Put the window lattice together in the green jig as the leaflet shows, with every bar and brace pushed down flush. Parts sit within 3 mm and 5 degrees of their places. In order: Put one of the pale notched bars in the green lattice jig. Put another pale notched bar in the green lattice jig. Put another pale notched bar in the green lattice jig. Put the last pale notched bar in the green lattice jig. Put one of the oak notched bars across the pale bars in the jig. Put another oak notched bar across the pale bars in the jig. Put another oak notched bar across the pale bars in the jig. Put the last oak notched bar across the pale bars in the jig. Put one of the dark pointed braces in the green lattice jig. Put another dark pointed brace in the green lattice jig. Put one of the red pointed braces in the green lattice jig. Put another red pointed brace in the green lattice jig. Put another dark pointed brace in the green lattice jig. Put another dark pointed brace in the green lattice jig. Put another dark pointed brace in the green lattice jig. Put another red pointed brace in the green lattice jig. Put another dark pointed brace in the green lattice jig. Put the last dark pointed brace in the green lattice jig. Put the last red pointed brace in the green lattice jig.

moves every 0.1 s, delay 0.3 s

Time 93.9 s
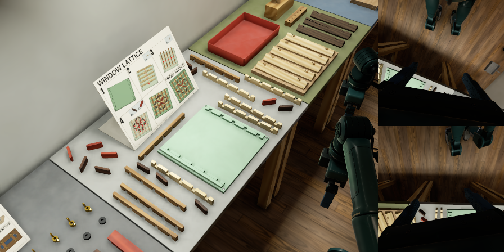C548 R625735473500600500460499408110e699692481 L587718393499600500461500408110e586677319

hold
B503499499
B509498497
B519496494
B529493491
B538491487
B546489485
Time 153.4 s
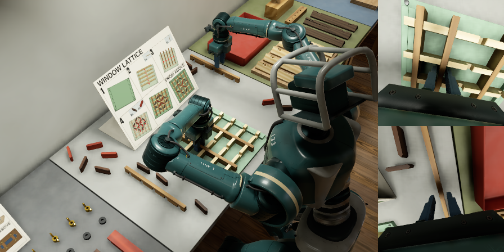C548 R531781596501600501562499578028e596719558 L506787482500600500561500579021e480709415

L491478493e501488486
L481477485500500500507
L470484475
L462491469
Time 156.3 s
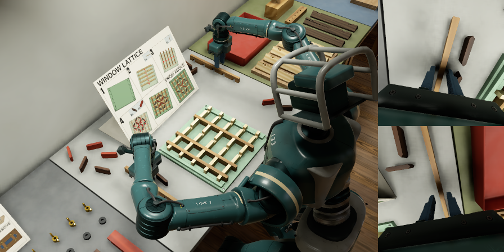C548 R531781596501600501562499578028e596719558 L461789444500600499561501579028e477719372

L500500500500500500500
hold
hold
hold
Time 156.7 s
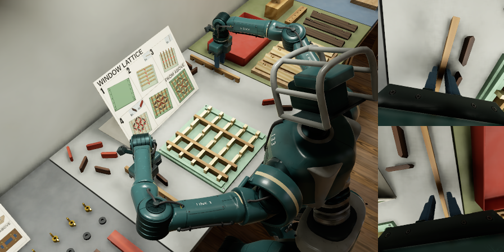C548 R531781596501600501562499578028e596719558 L461790444499600500561500579012e477719372

L500499500
L500495500
L500488500
L501478501
L505470504
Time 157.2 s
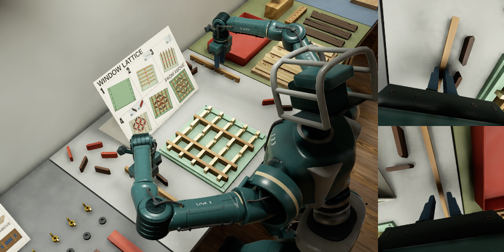C548 R531781596501600501562499578028e596719558 L461789444499600500561501579011e477719372

L518472517e502482512
L533480530
L541487537
L542490538
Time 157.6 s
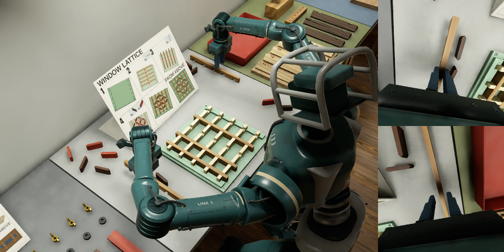C548 R531781596501600501562499578028e596719558 L464779446499600500561500580011e478714373

L542493538
L543495538
L543497538e506487544
L542498538
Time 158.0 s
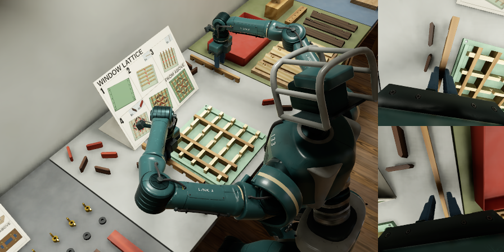C548 R531781596501600501562499578028e596719558 L481774462499600500561501579011e477708388

L542499539
L543501538
L540503536
L536505532
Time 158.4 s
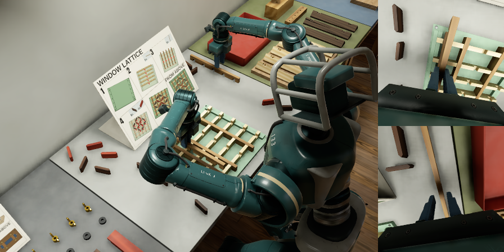C548 R531781596501600501562499578028e596719558 L499773479499600500561500579011e480704407

L525507523
L514507513
L506504506
hold
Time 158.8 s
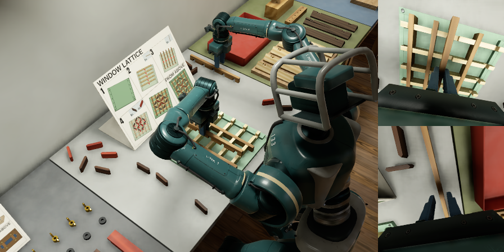C548 R531781597501600501562499578028e596719558 L513775492499600500561501579011e486704424

L500500500
hold
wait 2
R500506500 L500505500
R500512500 L500511500
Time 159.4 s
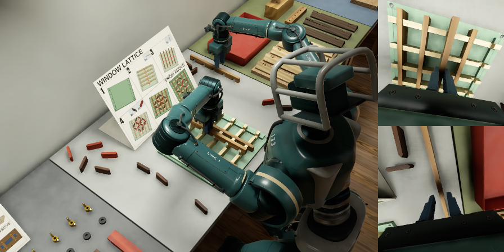C548 R531781596501600501562499578028e596719558 L514776493500600501561500579011e486704426

R500516500 L500515500
R500516500e499503500 L500515500
R500513500 L500513500
R499508500 L500511499
R500505500 L500509500
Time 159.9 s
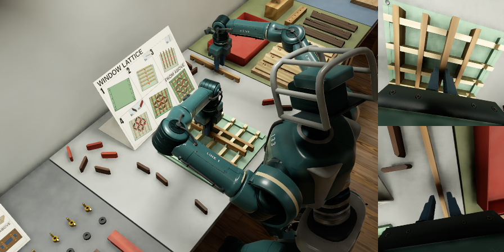C548 R531787596501600501562499578028e595721558 L515781493500600500561500579011e486707427

R500502500500500500472 L500508500
R500501500 L500507500
L500505500
hold
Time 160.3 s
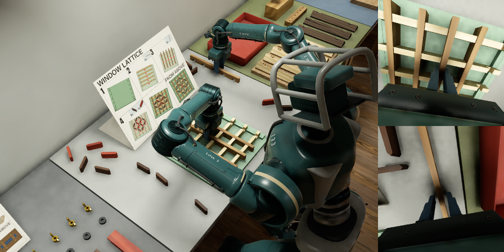C548 R531789596501600501562499578028e595722558 L515785493500600501561500579011e485708428

L500502500
hold
hold
R500495500 L500502500500500500510
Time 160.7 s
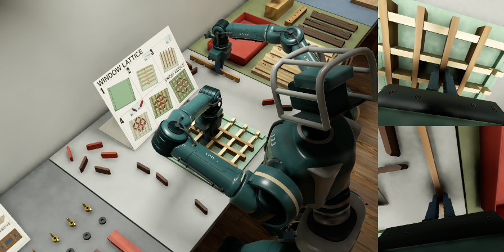C548 R531789596501600501562499578011e595722558 L515786493499600500561500579011e485709428

R500489500 L500501500
R500479500
R501472497 L500498500
R506472481 L500494500
R511479463 L498488499
R514486451500499500500 L490482496500499500500e499489490
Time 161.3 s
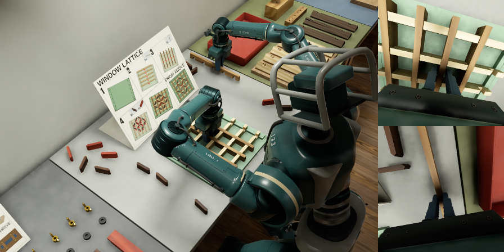C548 R531782596501600501562499578011e596719558 L515787493500600500561500579021e485709428

R512490447 L478478493500498500505
R510494446 L463482488500496500500
R508496445 L452489483500494500500
R506497445 L447494481500493500500
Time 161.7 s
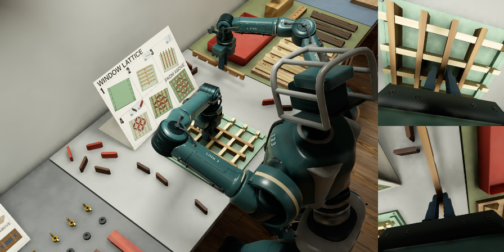C548 R535775581501600501562499579011e608712559 L512781492499600500560500580021e484705424

R505497445e505489496 L446496481500494500500
R505498445 L446497481500494500500
R504498445 L445498481499494500500
R504499445499499500500 L446499481500493500500
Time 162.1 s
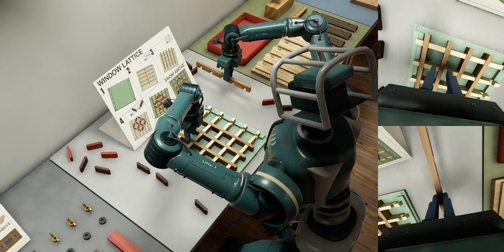C548 R538773559500600501562499579011e613708558 L492777485500600501553500585026e479707411

R504500446 L446500482500494501500
R504501445 L446501481500494501500e497504487
R504502446 L446501481500494501500e497505492
R504504449 L446501482500493500500
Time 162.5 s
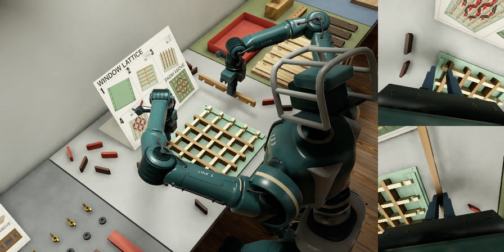C548 R540773536500600501561499579011e611704556 L470776477500600500545500589026e476710402

R504506455e479488490 L446503481500493500500
R504507468e483491491 L446504481500494501500
R503507481 L447504482500494501500
R501504492 L450506484500494501500
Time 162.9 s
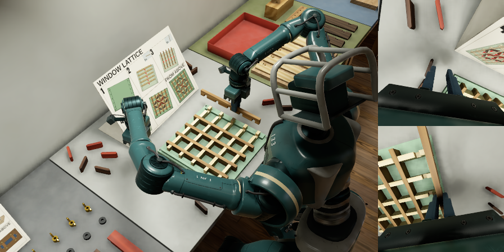C548 R542774514500600500561500579011e603699552 L447776469500600500537500593026e475714400

L455507486500495501500
R500500500 L468508489500496501500
L481507494
L492505499
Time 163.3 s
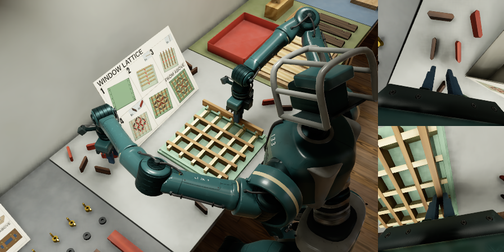C548 R543776507500600500561500579011e600698551 L426779460500600499529501596026e474719404

hold
hold
hold
R499505500 L500506500
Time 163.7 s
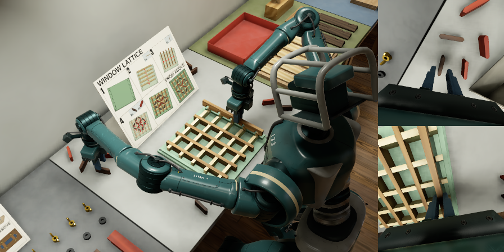C548 R543776507500600500561500579011e600698551 L419781458499600499526501596026e474722407

R499510500 L501513500
R500514501 L501517500
R500515501 L500516499
R500513500 L500512500
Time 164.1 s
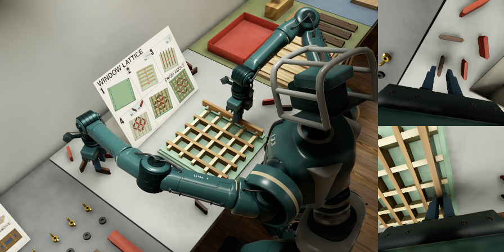C548 R543778507500600500561500579011e599699551 L419783458499600499526501596026e474723407

R500511499 L500509500
R500509500 L500505500
R500509500 L500502500500500500474
R500507500
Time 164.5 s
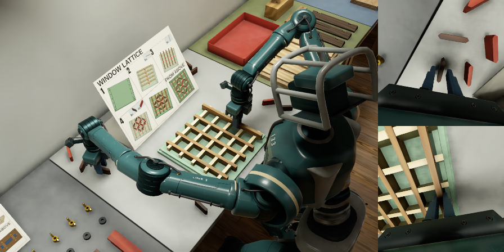C548 R543783507500600500561500579011e597701552 L419789458499600499526501596026e473725407

R500505500 L500500500
hold
hold
hold
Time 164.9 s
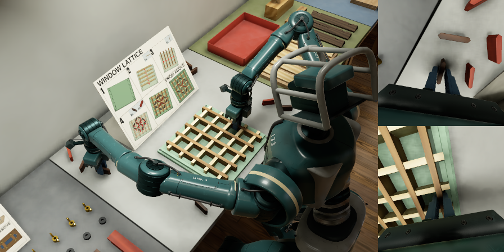C548 R543786507500600500561500579011e596702552 L419790458499600499526501596010e473725407

hold
R500502500500500499510 L500495500
L500489500
L500478500
R501498500 L505471501499499499500
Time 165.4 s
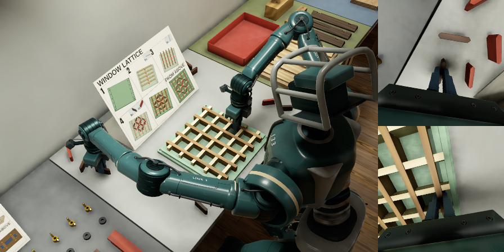C548 R543786507500600500561500579012e596702552 L419789458499600499526501596009e473725406

R501494500 L523473503499497499500
R501489501500499501500 L542481504500495500500
R507482504499497501500 L553488503500494500500e503477466
R516476508499494500509 L557491504500493499500
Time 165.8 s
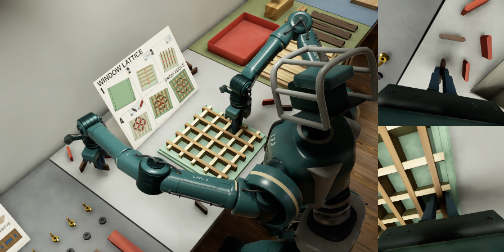C548 R543786507501600500561499579021e596702552 L421780458499600499525501597009e474720405

R529479516498489500500 L558494505500493499500
R540487522497485500500 L557495505500493500500
R546493526496482500500e567523511 L557496505500493499500
R547496526497482500500e569527506 L557497506500493499500
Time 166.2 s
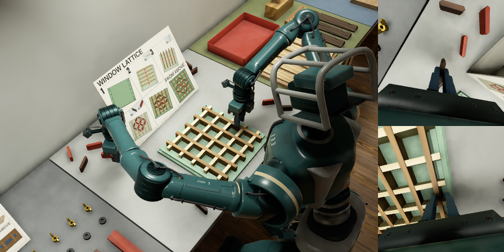C548 R549778511500600498554501584030e608701554 L445775461499600499516501599009e475712393

R547498526497482501500e567535499 L557498505500493499500
R547500526497482501500e567543494 L557498505500493499500
R547502526496482501500e564549487 L557499505500493499500
R546504526497482501500 L557500506500493500500
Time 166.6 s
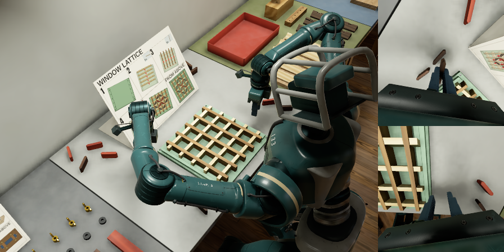C548 R566775520500600494534506594030e636713557 L465773463499600500507500600009e477707390

R544507524497483501500 L557501505500493500500
R539509522498485501500 L556502505500493499500e508485519
R528510516498490500500 L552504504500494499500
R517509509499494499500e513515488 L546506504500495499500
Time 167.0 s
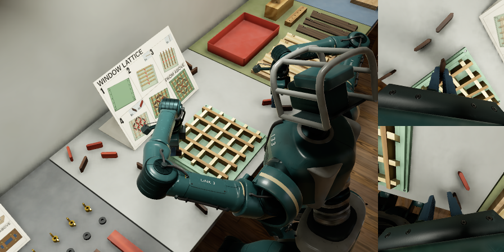C548 R585776531500599489509511599030e661735550 L489773466498600500497500600009e479702394

R508506504500497499500e506504494 L534507503500496499500
Re502500498 L520507502500497500500
L509504501
hold
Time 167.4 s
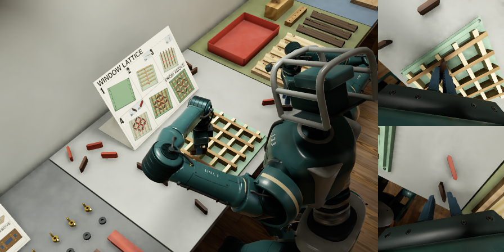C548 R595780537501599486496514599030e668744544 L510775468499600500489500599009e483697402

L500500500
hold
R500501500 L499501500
R500506500 L499505500
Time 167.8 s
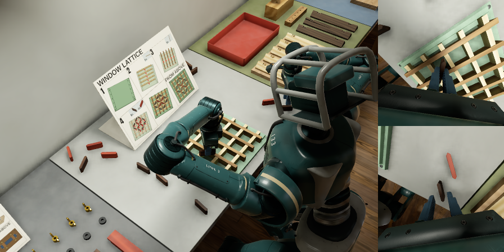C548 R596780537501599486496514599030e668744544 L513776468499600500487500599009e483697404

R500513499 L499509500
R500517498e503499497 L500511500
R500517498e504498497 L500510500
R500513498 L500511500
R500509499 L500513500
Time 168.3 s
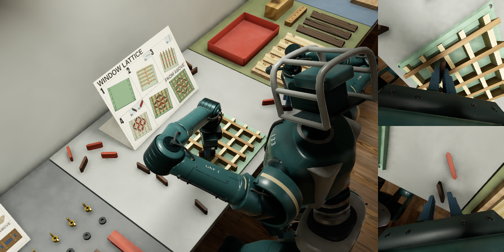C548 R596785536501599486496514599030e669744543 L513779468499600500487500599009e482698405

R500506499 L500514500
R500503499500500500470 L500512500
L500508500
R500500500 L500506500
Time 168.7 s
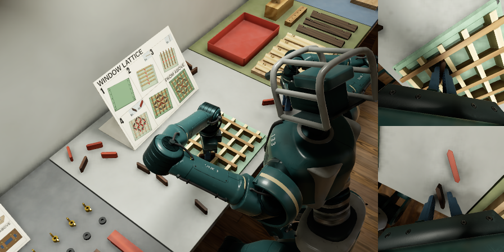C548 R596789536501599486496514599030e670744542 L513784468499600500487500599009e482700407

hold
hold
hold
hold
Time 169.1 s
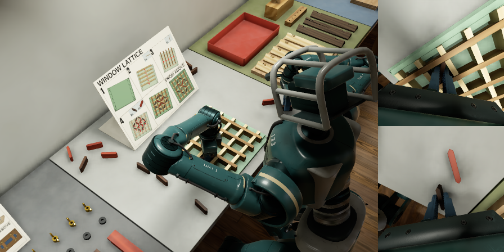C548 R596789536501599486496514599010e670744542 L513786468499600500487499599009e481701407

R500495500 L500502500500500499510
R499489500 L500502500500500499506
R499479500 L500501500
R496472499 L500500500
R480474491501500500500 L500496500
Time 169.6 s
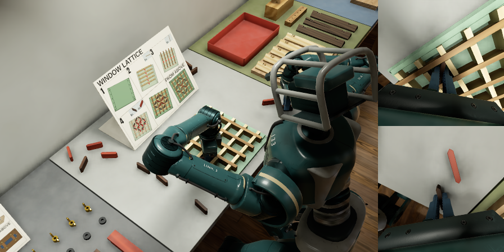C548 R596788536501599486496514599009e670744543 L513786468499600500487500599009e481701407

R463481482502499500500 L499490500
R455488474502498500500 L489482501501500500500
R455491470502498501500e445454525 L477477502501501500500
R457494466502499501500e442454518 L461480503502501500500
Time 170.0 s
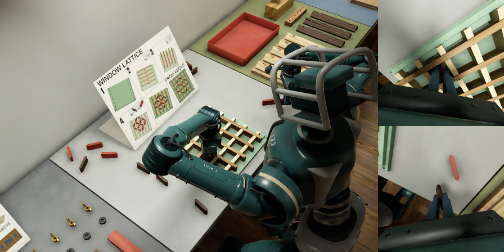C548 R590778533501599487496513599009e661735550 L513785468500600500487500599015e481701406

R459495463502499501500e438456511 L449488505502502500515
R461496460501499501500e436462505 L443495505502502500500
R463497459501499501500e434466498 L443496505503502500500
R465498458502498501500 L443497505503502501500
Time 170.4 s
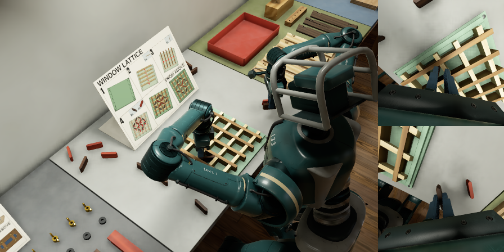C548 R572774520501600491493509599009e636716558 L501777469499600502488498599015e480702398

R466498456502498501500 L442498504503502501500
R467499455502498501500 L442499505
R467500455502499501500e437480473 L442500505503501501500
R466501455502499501500e440483468 L442501506503502501500
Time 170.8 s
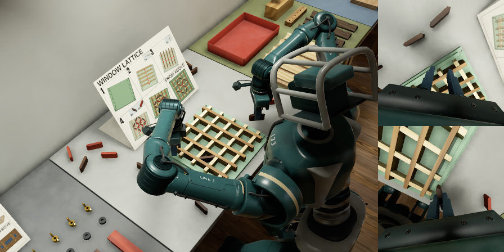C548 R557773503501600495491506599009e608703555 L477776471500600505491495599030e477707394

R466502457502499501500e445489466 L442502506503502501500
R468504460e451495466 L443503506503502501500
R470506465501499501500e459498468 L444504506503502501500
R477507475501499501500 L447505506
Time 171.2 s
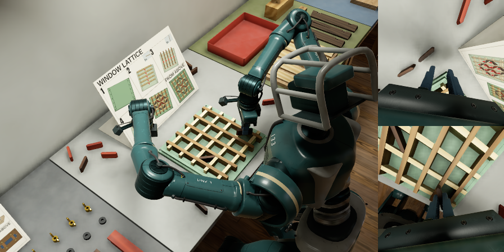C548 R544773484500600498489502599009e583696542 L453776472499600509493491599030e475712397

R486507486 L453507506502501501500
R494505495 L467508505502501501500
L480508503
L492505502
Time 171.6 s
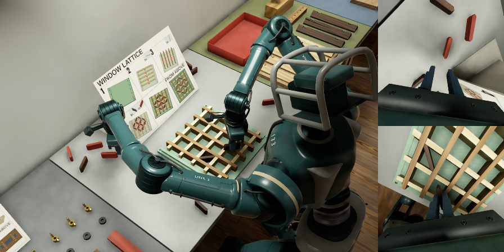C548 R533775471500600500487500599009e570696532 L430778473500599511495489599030e475720408

hold
hold
L500499501
hold
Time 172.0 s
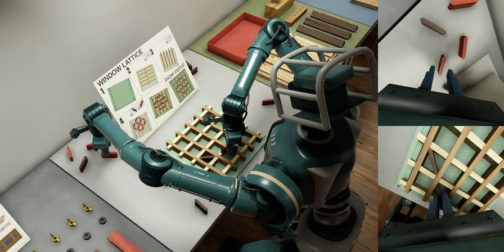C548 R532776471499600500487500599009e570696532 L423781474499599513496487599030e475723413

L500500501
L500501501
R499504500500499500500 L500507501
R499509500500499499500 L500513502
R499512500 L500517503
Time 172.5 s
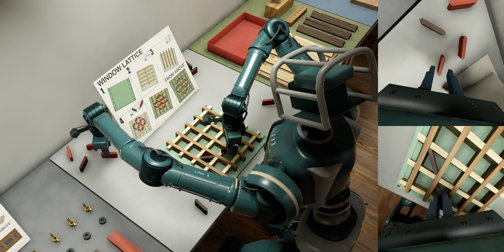C548 R532776471499600500487500599009e570696532 L423781474499599513496487599030e475723413

R500511500 L500517503
R500512499 L500514502
R500513499 L500510501
R500515500 L499506500
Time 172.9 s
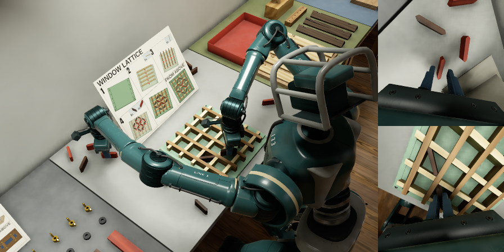C548 R532780471500600500486500599009e568698531 L423787475499599513496487599030e475726414

R500512500 L500503500500500500470
R500509500
R500506500
hold
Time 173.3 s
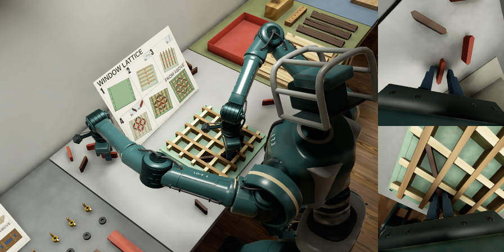C548 R532786470500600500486500599009e566700531 L423790475499599513497487599030e475727414

hold
hold
hold
hold
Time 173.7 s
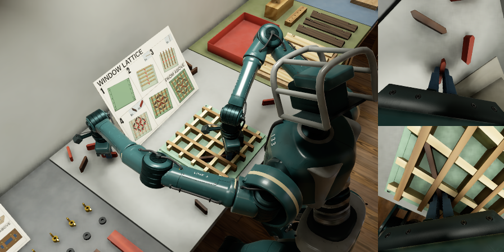C548 R532787470500600500486500599009e565701531 L423790476499599513497487599009e475727414

R500502500500500500510 L500495500
R500501500500500500506 L500488500
L501477500500501500500
R501498500500500501500 L505470499500503500500
R501494500 L518474497499509501500
R501488502 L532483495498516502500e499477473
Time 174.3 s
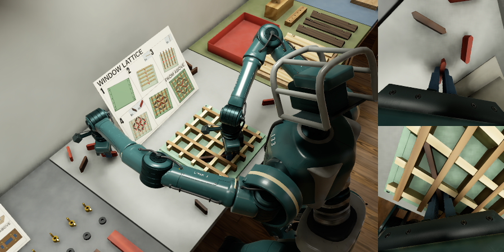C548 R532787470501600500486500599015e565701531 L423787475499599513497487599009e475725414

R505481508 L541490494498519502500
R511477518 L544492496498520502500
R520481531 L545494497498520502500
R527489541500499500511e545496532 L545495499498520501500
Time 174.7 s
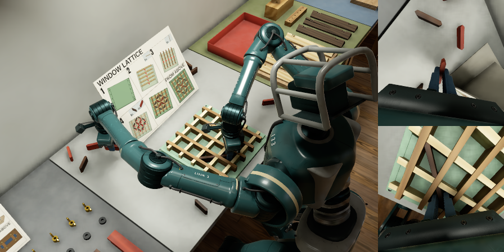C548 R532784471500600500486500599015e568699532 L432777474498599511513489599009e475716405

R531494547e552501534 L546496500498520501500
R531496547e555506532 L547497502498520501500
R531497548e558511528 L548498502498520501500
R530498547501499499500e560515525 L548498502498520501500
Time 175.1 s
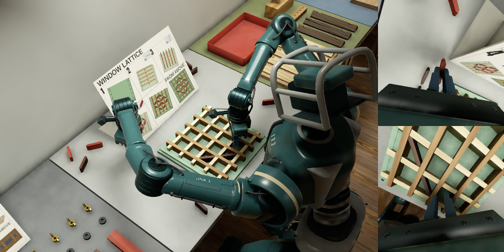C548 R541777485499600500486500599024e586697545 L450775474499600509540492591009e475712398

R531500548e562519520 L548498503498520501500
R531501548500499500500e565523515 L549498504498520501500
R531501548500499500500e564526509 L549499504498520500500
R531502548e562531504 L549499504498520500500
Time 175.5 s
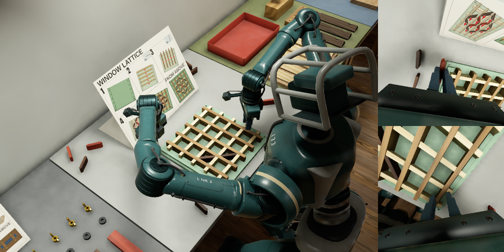C548 R554775505500600500485500599026e611704556 L470774475499600507565495576009e477709397

R531504548501499499500e557532498 L548500503498520500500
R530505548 L549501503498520501500
R528506545 L548502503498520501500
R526508541 L548502504498520500500
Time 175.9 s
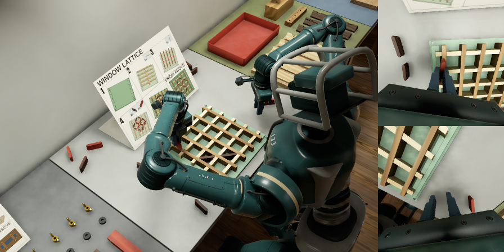C548 R567776525500600499484501599026e637716558 L490773477499600505584498554009e478706402

R519509529501499499500 L545504503498518499500
R511508518 L540505502498516500500
R504505509 L528506501499512500500
L517506500499508500500
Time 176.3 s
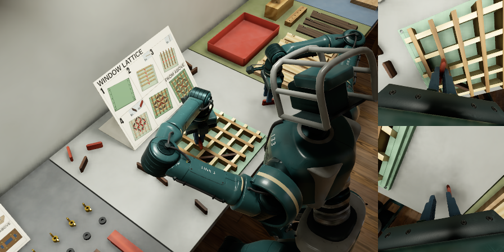C548 R578779542500600500484500599026e653728554 L511774479499600502596500528009e481704412

L508505500
L503502500500501499500
hold
hold
